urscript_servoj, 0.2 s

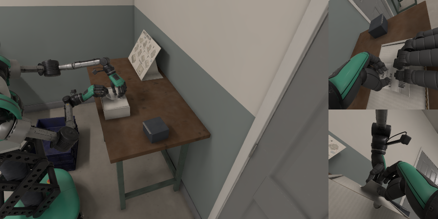R joints 54 9 -83 90 -57 -92 90, 560 47 1001, 91 -20 -37, 36 -8 93, 18, tips 15 30 124, 21 63 125, 4 62 125, -13 63 121, -28 65 110. L joints 75 15 -53 56 78 -74 -38, 632 35 972, 0 1 -100, -38 92 1, 18, tips 15 -30 124, 21 -64 125, 4 -62 125, -13 -63 121, -27 -65 109. Torso joints 272. Base. Camera 236 -1037 1771, 46 63 -63, 84 -53 8
servoj([0.9352, 0.1531, -1.4506, 1.5700, -0.9877, -1.6010, 1.5759]) # right
rq_move(208) # right
set_thumb([0.015, 0.030, 0.124]) # right
set_index([0.021, 0.063, 0.125]) # right
set_middle([0.004, 0.062, 0.125]) # right
set_ring([-0.013, 0.063, 0.121]) # right
set_little([-0.028, 0.065, 0.110]) # right
servoj([1.3162, 0.2677, -0.9234, 0.9741, 1.3538, -1.2835, -0.6688]) # left
rq_move(208) # left
set_thumb([0.015, -0.030, 0.124]) # left
set_index([0.021, -0.064, 0.125]) # left
set_middle([0.004, -0.062, 0.125]) # left
set_ring([-0.013, -0.063, 0.121]) # left
set_little([-0.027, -0.065, 0.109]) # left
set_torso([0.272])
set_base([0.000, 0.000, 0.0000])

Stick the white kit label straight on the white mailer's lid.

servoj([0.9360, 0.1524, -1.4493, 1.5670, -0.9858, -1.5989, 1.5766]) # right
rq_move(209) # right
set_thumb([0.016, 0.030, 0.125]) # right
servoj([1.3115, 0.2619, -0.9282, 0.9585, 1.3519, -1.2813, -0.6761]) # left
rq_move(193) # left
set_thumb([0.016, -0.028, 0.124]) # left
set_index([0.021, -0.067, 0.126]) # left
set_middle([0.004, -0.064, 0.126]) # left
set_ring([-0.013, -0.064, 0.121]) # left
set_base([0.000, 0.000, -0.0003])
